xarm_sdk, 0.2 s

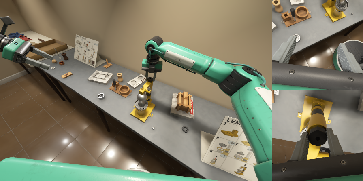R 645 -35 287, 0 0 -100, -9 -100 0, 34. L 527 458 449, 31 -65 -69, -90 -43 0, 80. Base. Camera 136 10 700, 69 6 -72, 9 -100 0
right.set_servo_cartesian([645.4, -35.0, 286.8, 179.8, 0.1, -4.9])
right.set_gripper_position(262)
left.set_servo_cartesian([527.4, 458.2, 449.4, 179.7, -46.2, -64.5])
left.set_gripper_position(620)
base.move(0.0, 0.0, 0.0)

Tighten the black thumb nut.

right.set_servo_cartesian([645.7, -34.9, 286.9, 180.3, -0.3, -7.9])
right.set_gripper_position(3)
base.move(0.2, 0.1, 0.0)
